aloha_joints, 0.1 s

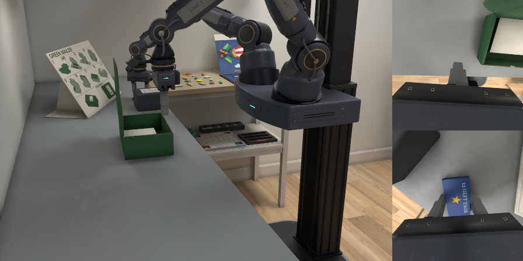R joints 53 58 14 55 -31 56 -87, 451 -620 15, 0 0 -100, 81 -59 0, 51. L joints -8 39 -9 89 -18 55 8, 520 208 178, 0 0 -100, -7 -100 0, 0. Torso joints 573. Base. Camera 776 1383 530, -27 -91 -33, -96 29 -2
[-0.145, 0.675, -0.151, 1.550, -0.315, 0.957, 0.142, 0.00, 0.931, 1.013, 0.243, 0.956, -0.535, 0.983, -1.517, 0.46, 0.573, 0.000, 0.000, 0.000]

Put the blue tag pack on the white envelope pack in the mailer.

[-0.144, 0.674, -0.151, 1.551, -0.314, 0.955, 0.141, 0.02, 0.923, 0.961, 0.246, 0.989, -0.528, 1.004, -1.509, 0.45, 0.573, 0.000, 0.000, 0.000]
